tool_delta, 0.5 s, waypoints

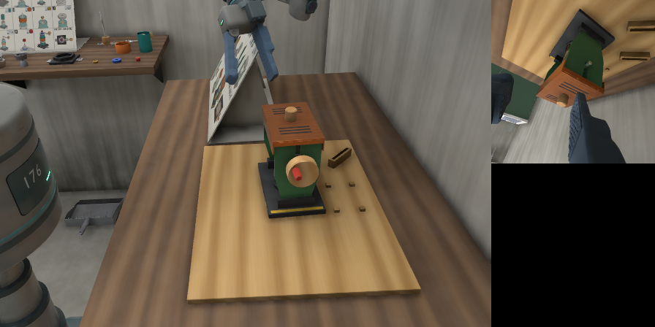R 37 294 772, 30 72 -63, 90 0 43, 70. Base. Camera 1362, -2 55 84, 100 4 0

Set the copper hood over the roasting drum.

R463462439500500500500
